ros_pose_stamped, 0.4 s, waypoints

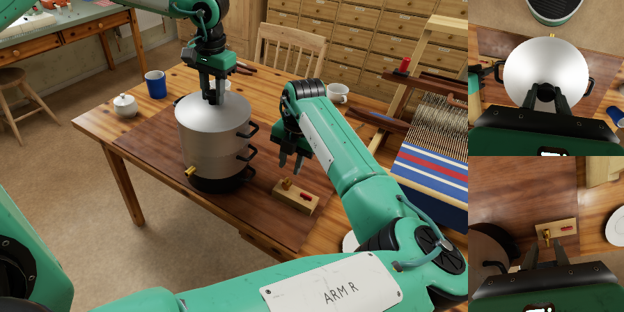R 654 -124 133, 1 1 -100, 7 -100 -1, 32. L 601 92 277, 0 1 -100, -11 99 1, 33. Base. Camera 161 -357 661, 55 48 -68, 65 -76 0
right_pose: {position: {x: 0.6544, y: -0.1241, z: 0.1333}, orientation: {x: -0.999, y: -0.036, z: -0.003, w: 0.005}}
right_gripper: {position: 0.0316}
left_pose: {position: {x: 0.6009, y: 0.0922, z: 0.2773}, orientation: {x: 0.054, y: -0.999, z: -0.003, w: 0.002}}
left_gripper: {position: 0.0334}
base: {forward: 0.0000, left: 0.0000, turn_left: 0.000}

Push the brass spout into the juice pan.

right_pose: {position: {x: 0.6542, y: -0.1269, z: 0.0953}, orientation: {x: -0.999, y: -0.036, z: -0.008, w: 0.005}}
left_pose: {position: {x: 0.6008, y: 0.0924, z: 0.2673}, orientation: {x: 0.054, y: -0.999, z: -0.005, w: 0.005}}
left_gripper: {position: 0.0000}
base: {forward: -0.0001, left: 0.0000, turn_left: 0.000}
